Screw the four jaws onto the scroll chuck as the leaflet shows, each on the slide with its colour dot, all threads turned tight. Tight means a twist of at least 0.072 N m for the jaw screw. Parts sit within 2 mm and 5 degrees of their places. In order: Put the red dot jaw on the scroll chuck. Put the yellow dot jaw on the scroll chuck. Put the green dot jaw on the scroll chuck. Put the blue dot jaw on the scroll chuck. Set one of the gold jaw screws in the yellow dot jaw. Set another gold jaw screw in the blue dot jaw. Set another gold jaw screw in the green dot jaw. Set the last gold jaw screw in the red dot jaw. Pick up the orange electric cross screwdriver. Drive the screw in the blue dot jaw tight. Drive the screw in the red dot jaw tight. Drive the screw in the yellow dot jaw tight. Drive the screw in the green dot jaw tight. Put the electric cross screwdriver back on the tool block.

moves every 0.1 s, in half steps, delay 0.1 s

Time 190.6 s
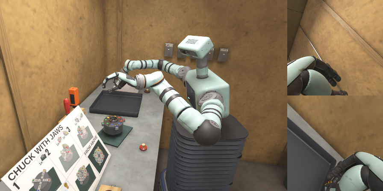C525 R455645598500600501402499517004t512529604i519546606m505545605e540607635 L469577425420558483552581529020t513477605i517444605m503445605e561597385

R517478380498464499500
R517478380498462499500
R518480383498460499500
R517480385498460499500
R518480383498460499500
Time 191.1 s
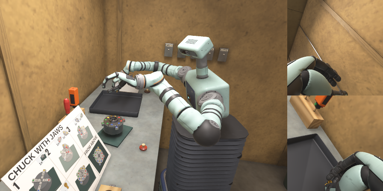C525 R459641565500600500402500482004t512529604i519546606m505545605e528610625 L469577425420558482552581529020t513477605i517444605m503445605e561596385

R518480383500460500500
R518480383497462501500
R517480385497464501500
R517478385498466499500
R517478385498468499500
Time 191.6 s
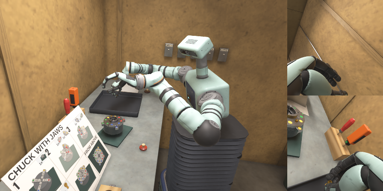C525 R463636532500600500415500447004t512529604i519546606m505545605e514611606 L469577425420558482552581529020t513477605i517444605m503445605e561596385

R517480385499470502500
R517480385499474502500
R517480385497478501500
R517480385497480501500
R517482387497482501500
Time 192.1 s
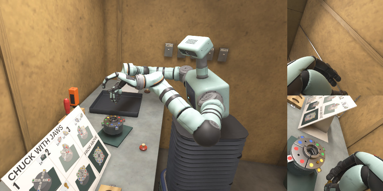C525 R467631499501600500431501427004t512529604i519546606m505545605e506608580 L469577425420558482552580529020t513477605i517444605m503445605e561596385

R516488388497484501500
R516500397497486501500
R513530424499488502500
R506556452499492502500
R503556479497496501500
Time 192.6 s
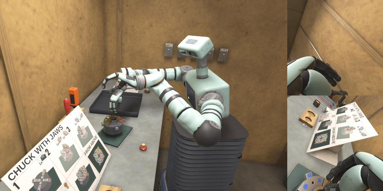C525 R470634472501600501443501418004t512529604i519546606m505545605e507610558 L469577424420558483552580529020t513477605i517444605m503445605e561596385

R501544498
R501522503
hold
R503498503
hold
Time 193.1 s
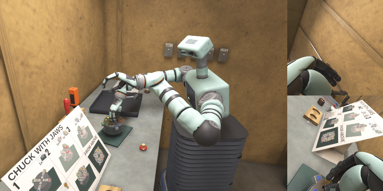C525 R470642470501600500444500417004t512529604i519546606m505545605e507614558 L469577425420558483552581529020t513477605i517444605m503445605e561596385

hold
R500500504
R499504506
R502504505
R503502503
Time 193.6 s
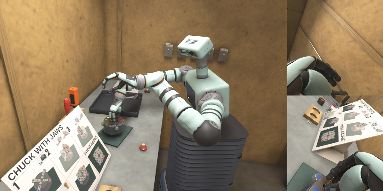C525 R470644470501600500443500417004t512529604i519546606m505545605e507615558 L469577425420558483552580529020t513477605i517444605m503445605e561596385

R503502503
R503502503
R501500503
R502500501
hold
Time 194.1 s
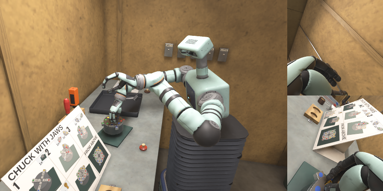C525 R470645471501600500444500417004t512529604i519546606m505545605e507615558 L469577425420558483552581529020t513477605i517444605m503445605e561596385

hold
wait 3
R502496505
R501496507
hold
hold
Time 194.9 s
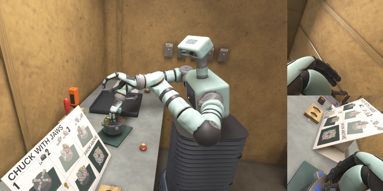C525 R470645471501600500443500418004t512529604i519546606m505545605e507615559 L469577425420558483552581529020t513477605i517444605m503445605e561596385

hold
R503498499
R501500498
R500502500t500502499i500498499m500499500
R502502501
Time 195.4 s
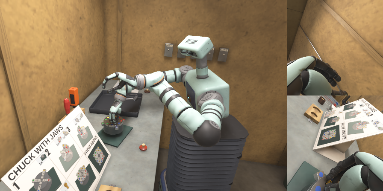C525 R470646470501600500444500417004t512529604i520546605m505545605e507616558 L469577424420558483552581529020t513477605i517444605m503445605e561596385

hold
R503500503
R503500503
R501500503
hold
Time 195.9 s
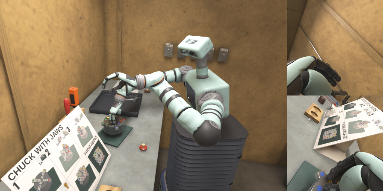C525 R470647470500600500444500417003t512529604i520545605m505545605e507616558 L469577425420558483552581529020t513477605i517444605m503445605e561596385

hold
Rt500501500
Ri500499500
Rt500499500i500501500m500501500
Ri500502500m500502500
Rt500498500i500503500m500503500
Rt500497500i500503500m500503500
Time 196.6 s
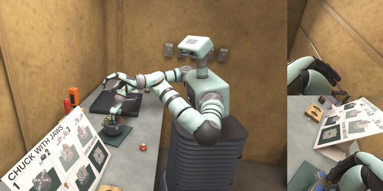C525 R470647470501600500443500418005t512528604i520546605m505546605e508616558 L469577425420558483552581529020t513477605i517444605m503445605e561596385

Rt500494500i500506500m500506500
Rt500493500i500506500m500507500
Rt500493500i500505500
hold
R504494502
